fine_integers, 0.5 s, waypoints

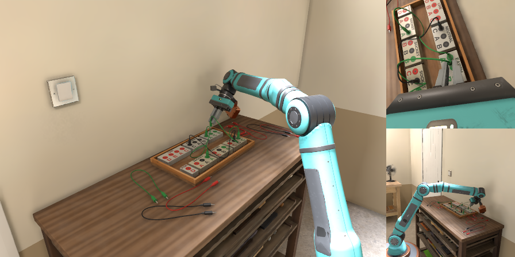R 845 -60 100, -11 63 -77, 99 17 0, 11. Base. Camera -187 695 632, 77 -48 -41, -54 -84 -1
84519,-5967,9969,-16389,-19493,-5991,1052,0,0,0

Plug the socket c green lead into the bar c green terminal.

84466,-5937,6684,-16420,-19521,-5984,0,-1,2,6
